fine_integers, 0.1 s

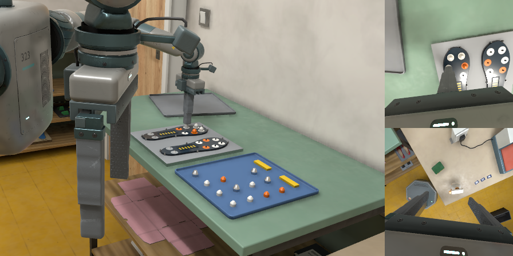R 394 -455 321, 0 0 -100, 0 -100 0, 128. L 443 599 45, 0 0 -100, 57 -82 0, 0. Base. Camera 504 -920 595, -2 93 -36, 100 5 7
39387,-45471,32105,-31405,-1,35,12800,44316,59879,4521,-29940,-9386,48,0,0,0,0

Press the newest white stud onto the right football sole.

39376,-45440,32118,-31404,-2,24,12800,45125,55990,6091,-29954,-9368,19,0,-9,10,0
